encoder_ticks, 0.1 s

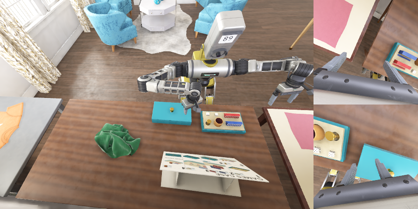R joints 111 46 -88 121 -69 96 -128, 341 -149 906, 0 0 -100, 42 -91 0, 54. L joints 142 84 -106 119 -75 109 -135, 331 369 972, 21 2 -98, 14 -99 1, 109. Torso joints 242. Base. Camera 823 -310 1674, -57 -6 -82, -2 100 -6
3310,2571,1042,3426,1265,3144,588,54,3664,3000,846,3407,1194,3290,517,109,242,0,0,2048

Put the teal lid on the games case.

3330,2700,1056,3485,1287,3193,534,56,3664,3000,846,3407,1194,3290,518,109,242,0,0,2048
